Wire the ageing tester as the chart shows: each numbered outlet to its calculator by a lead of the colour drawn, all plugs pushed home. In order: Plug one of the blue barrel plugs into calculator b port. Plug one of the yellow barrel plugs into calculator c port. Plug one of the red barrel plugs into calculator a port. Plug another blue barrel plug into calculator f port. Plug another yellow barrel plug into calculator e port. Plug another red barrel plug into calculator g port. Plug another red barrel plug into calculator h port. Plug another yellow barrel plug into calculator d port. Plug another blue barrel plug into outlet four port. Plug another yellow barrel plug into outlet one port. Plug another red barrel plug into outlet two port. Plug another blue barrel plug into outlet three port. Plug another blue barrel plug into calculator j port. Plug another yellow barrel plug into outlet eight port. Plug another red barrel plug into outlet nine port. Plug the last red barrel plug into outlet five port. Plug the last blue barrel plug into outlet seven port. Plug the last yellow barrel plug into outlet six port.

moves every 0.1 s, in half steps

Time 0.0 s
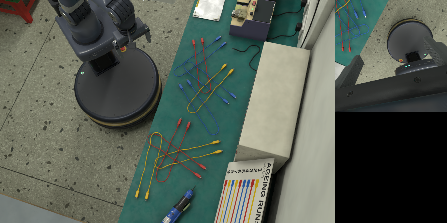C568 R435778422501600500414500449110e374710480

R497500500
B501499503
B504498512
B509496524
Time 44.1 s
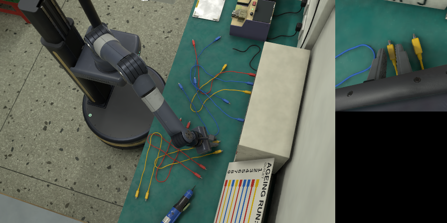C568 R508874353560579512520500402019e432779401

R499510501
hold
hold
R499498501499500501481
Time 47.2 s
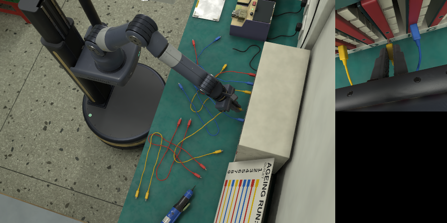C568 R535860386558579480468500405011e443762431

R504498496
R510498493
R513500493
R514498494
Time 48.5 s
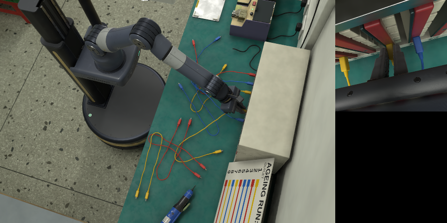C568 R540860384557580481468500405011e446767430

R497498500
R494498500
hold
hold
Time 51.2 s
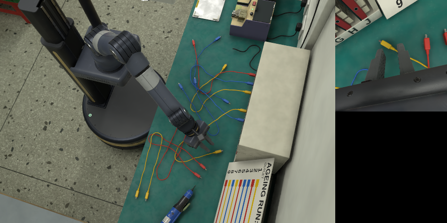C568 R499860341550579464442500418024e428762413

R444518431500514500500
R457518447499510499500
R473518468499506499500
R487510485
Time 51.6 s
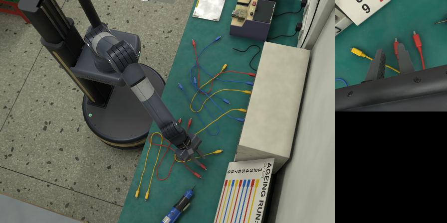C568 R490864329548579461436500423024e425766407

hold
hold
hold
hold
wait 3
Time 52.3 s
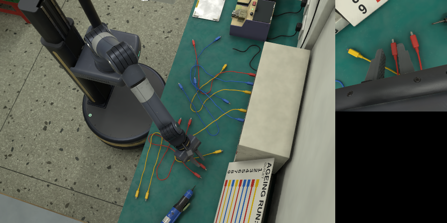C568 R490865328548578460436500423024e425767406

R507514493500508500495
R514532486501516501500
R513540487501514501500
R506538494
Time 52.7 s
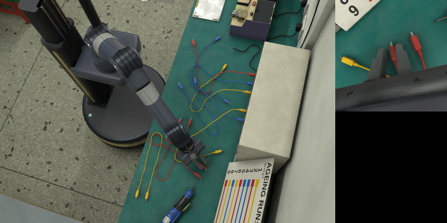C568 R492872326543579457430500429019e428771404

R501530499
R500520500499502499500
R499510501
R499502501500500500500
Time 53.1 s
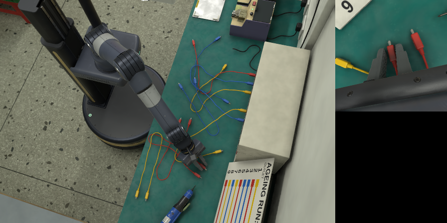C568 R493876326543579456429500430019e430774403

hold
R499500501500500500481
hold
hold
hold
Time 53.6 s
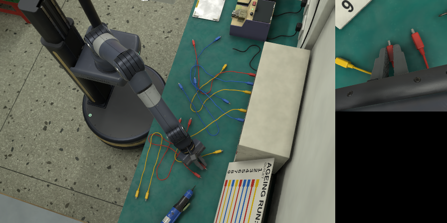C568 R493876326544579456429500429011e430774403

hold
hold
R497482500
R499462501
R502448516500494500500
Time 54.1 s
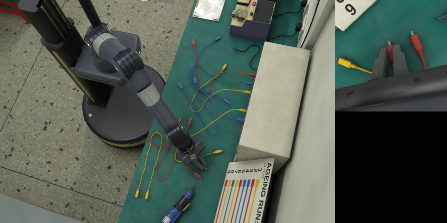C568 R492872326543579456429500430011e429772404

R504446535500488500500
R507446555500484500500
R512446571500482500500
R520450579500480500500
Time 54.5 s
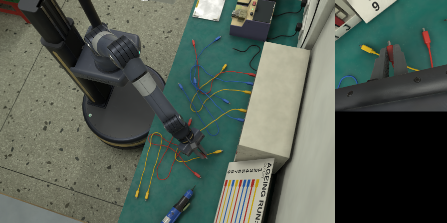C568 R494862335547579460436500423011e426762412

R525456580501478501500
R532466579501478501500
R536476578500480500500
R543488573501486499500
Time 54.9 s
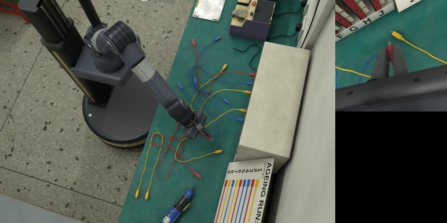C568 R500854352552579468449499414011e425755421

R546496565501492499500
R543504545501494499500
R538508524501492499500
R541512512500488500500
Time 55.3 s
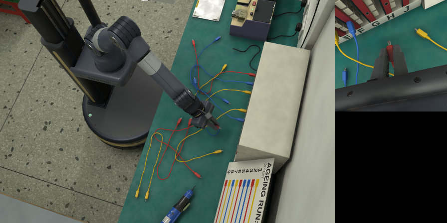C568 R511854364555579473456501410011e429755425

R547512507500488500500
R555518501500486500500
R557520497500486500500
R551516494499490499500
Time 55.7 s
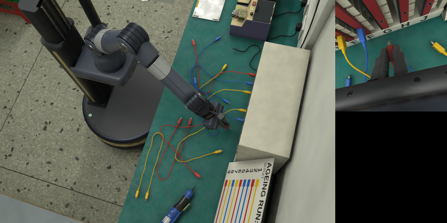C568 R522858365557579479465500406011e436762422

R538510493499494499500
R518504496
R504498499
hold
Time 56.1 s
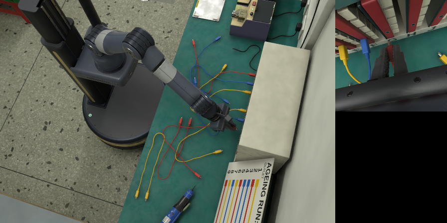C568 R528860364558579480468500405011e440766420

hold
hold
hold
hold
R497498500
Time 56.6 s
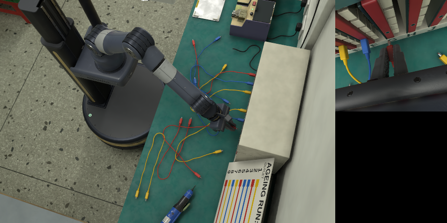C568 R528860364558579480468500405011e440766420

hold
hold
hold
hold
hold
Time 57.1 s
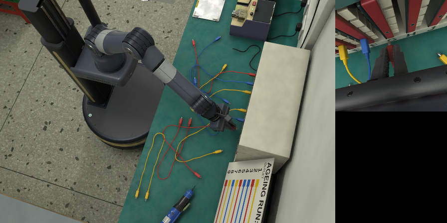C568 R528860364558579480468500405011e439766420

R506498497
R513498493
R514500494
R516498496
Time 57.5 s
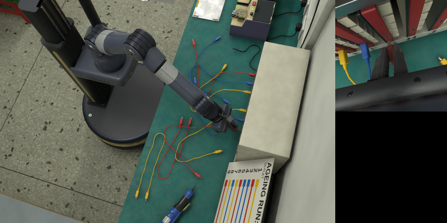C568 R530860363558579480468500405011e441768420

R516498496
R516498496
R517496494
R518498493
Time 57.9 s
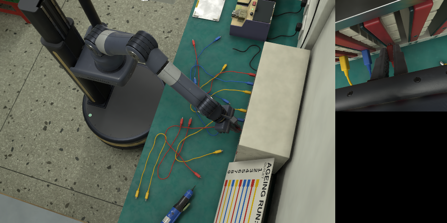C568 R533860362557580481468500405011e443771419

hold
hold
R508496497
hold
R501496499
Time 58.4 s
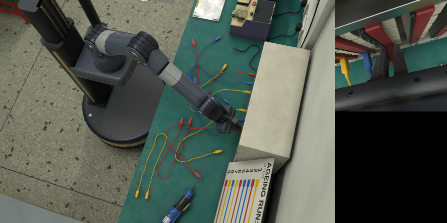C568 R534860362557580481468500405011e443772419

R497496500
hold
hold
R497496500499500499514
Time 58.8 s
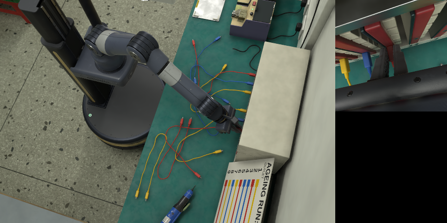C568 R534860362558579480468500405011e443771419

R497496500499500499513
hold
hold
R499500501
hold
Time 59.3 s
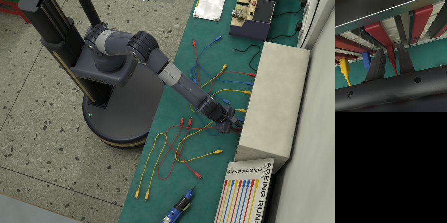C568 R534860361558579480468500405024e443771419

hold
hold
R482482507501496501500
R463466512501492501500
R453470513501482504500
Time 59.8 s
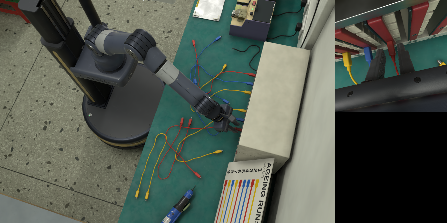C568 R530856363558579482471500404024e440767420

R449488514501470507500
R438498517501456507500
R427502517501446507500
R421506520501440504500
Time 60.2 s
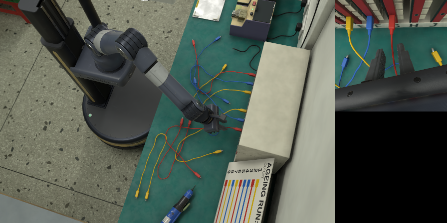C568 R517855366557582500501500400024e433763417

R421508520501438504500
R421510520501438501500
R422514522501440499500
R422514522501440499500
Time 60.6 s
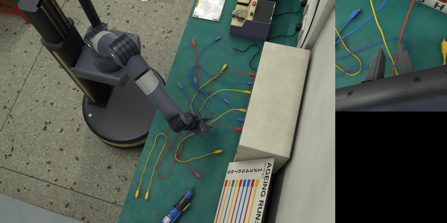C568 R500858370550583525546500411024e427763411

R422512522504440499500
R421514520504440499500
R421516520503440497500
R424514520506440497500
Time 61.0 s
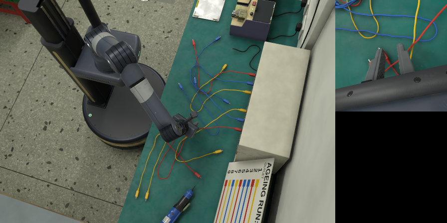C568 R485861374537582544577500436024e424766406

R429514517506444497500
R445516513506456497500
R465516510504472499500
R482510507501486501500
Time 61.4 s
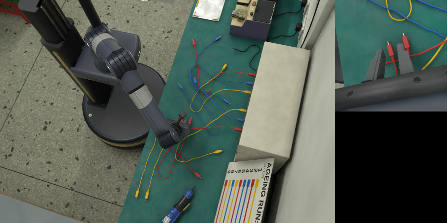C568 R471865378519579559595499470024e423770402

hold
hold
hold
hold
R501516510500496500495
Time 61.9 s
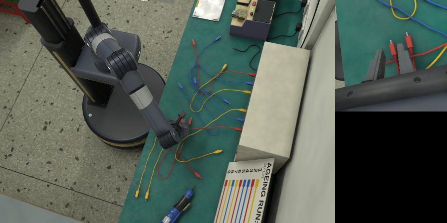C568 R470865378517579559596500472024e424770402

R502534518500494500500
R502540516
R500536508500498500500
R499530504
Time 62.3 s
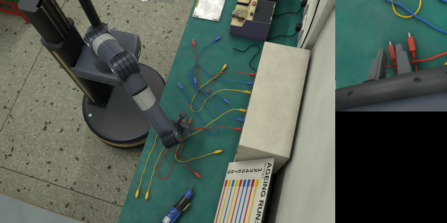C568 R471873381515579560597500475019e426774401

R499522501
R499510501
hold
hold
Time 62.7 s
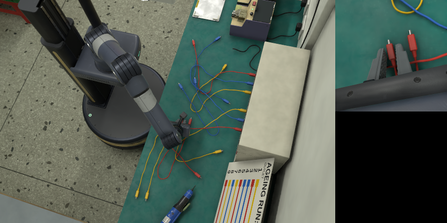C568 R471876381515579560597500475019e427776400

R499498501500500500481
hold
hold
hold
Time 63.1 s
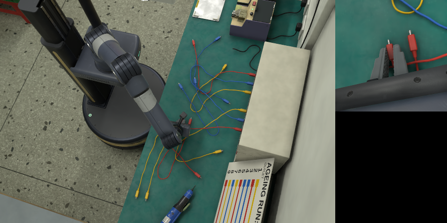C568 R471876381515579560597500475011e427776400

hold
hold
R500476500
R500456497500504500500
R506450489499518499500
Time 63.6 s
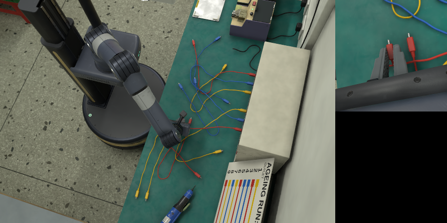C568 R471870380517579559596500472011e426773401

R513452479500534500500
R524452467500548500500
R534452463500556500500
R539456460500560500500
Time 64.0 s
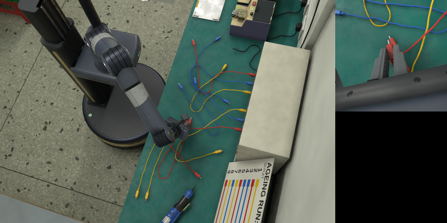C568 R477860373538579549579500439011e421766404

R545460460499562499500
R549464461499560499500
R552470464500558500500
R554482469500554500500
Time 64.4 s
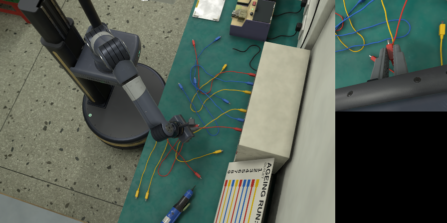C568 R488853364555579528544501410011e419761408

R556490471499548499500
R566496476497532500500
R576500477499518501500
R569506478499524501500
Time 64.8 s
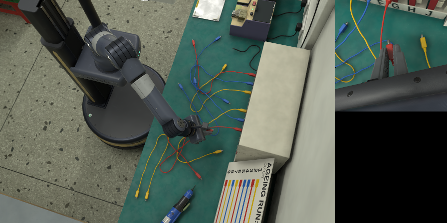C568 R504853359559579514523501403011e424763410

R558510481499538501500
R555510481499548501500
R554514483499554501500
R548518486499550499500
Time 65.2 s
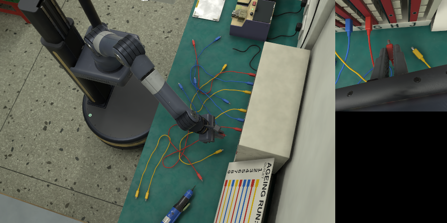C568 R516856355560580492486501401011e431765413

R542520491497542497500
R537518491497528497500
R532514493499514499500
R520506494
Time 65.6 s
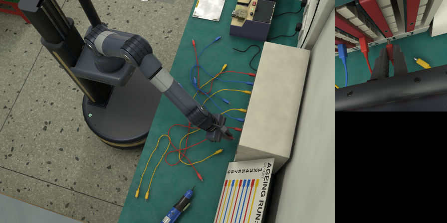C568 R524860353558579480468500405011e437769414

hold
hold
hold
R504498499499502496500
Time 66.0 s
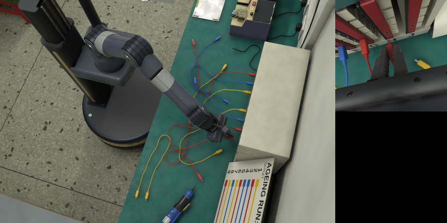C568 R524860353558579480468500405011e438770414

R510498496497502492500
R513500496497500492500
R513498496
R516498496
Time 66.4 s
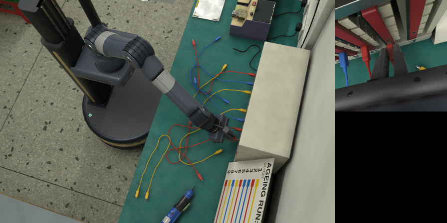C568 R528860351562576479468500405011e439771414

R516498496
R517498494
R518498493
R514498494
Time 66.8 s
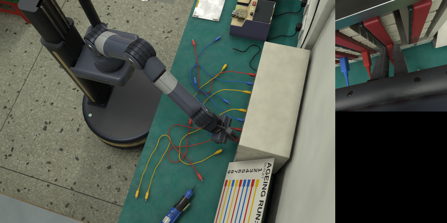C568 R530860351561576480468500405011e440774413

hold
hold
R504498499
R497498500
R496498501
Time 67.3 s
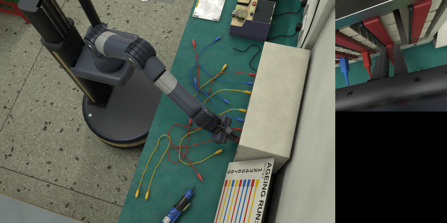C568 R530860351562576479468500405011e440773413

R496498501499500499500
hold
hold
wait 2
R496498501500500500514
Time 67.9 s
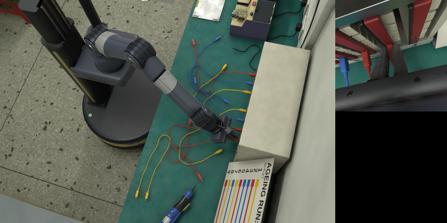C568 R530860351562575478468500405011e440773413

R496498501500500500513
hold
hold
hold
hold
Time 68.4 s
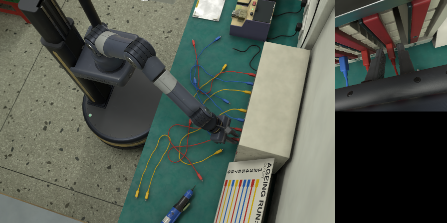C568 R529860351562575478468500405024e440773413

R480480503501504501500
R459464505501508501500
R439464496500518503500
R428478485503528506500
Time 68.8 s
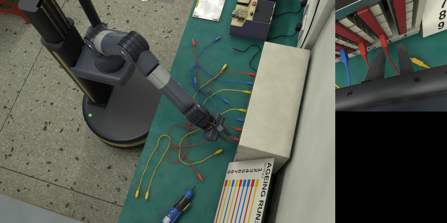C568 R521855351559576474461500408024e435766416

R419490471503534506500
R409500461503538506500
R406506455504538504500
R406508453503536503500
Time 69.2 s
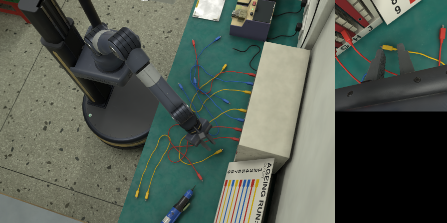C568 R500854341546579461435501424024e428760417

R406508453503536503500
R406508455503536503500
R406508455501536501500
R406508455501536501500
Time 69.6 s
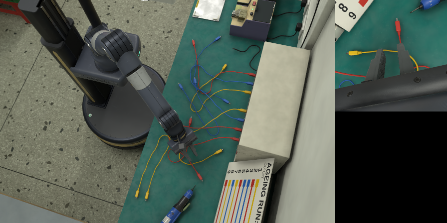C568 R479857331534581451417501445024e422758414

R406508455501536501500
R406508455501536501500
R409508455501536501500
R406508455500538500500
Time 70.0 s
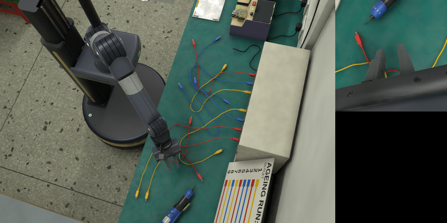C568 R459859321519582445405502470024e416758410

R406508455499538501500
R406508455499538501500
R408508457497538500500
R408510457497538500500
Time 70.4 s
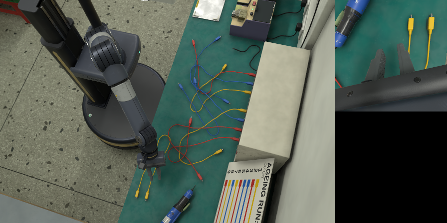C568 R439861311502581441400501498024e411760406

R405510457496540501500
R409512461494540503500
R431514471494532503500
R453514479497522503500
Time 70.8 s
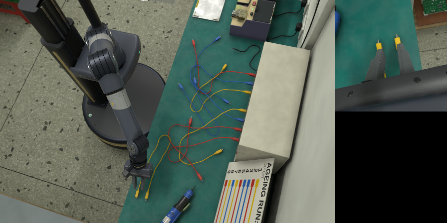C568 R421864303486579441403501524024e408764400

R476508490499510501500
hold
R499498501
hold
R500500500499500501495
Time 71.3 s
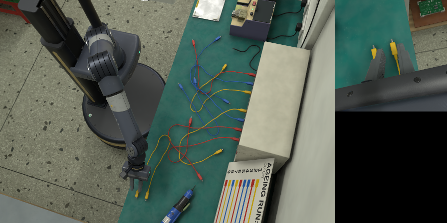C568 R419865302484579441404500526024e407765398

R497516492
R494532483
R493538484
R496534493
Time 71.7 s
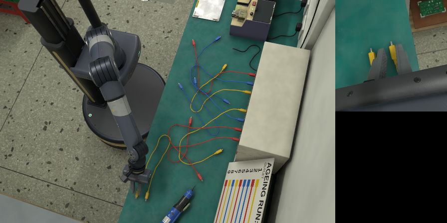C568 R418870299483579440404500526019e408770395

R499528499
R500520500
R500510500
hold
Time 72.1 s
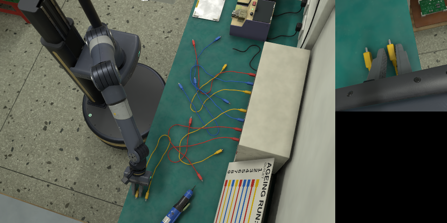C568 R418876298483578440404500526019e408773393

hold
R500498503500500500481
hold
hold
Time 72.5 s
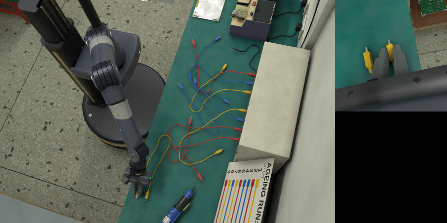C568 R418876298483578440404500526011e408773393

hold
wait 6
R500480500
R503458503
R511438517500492500500
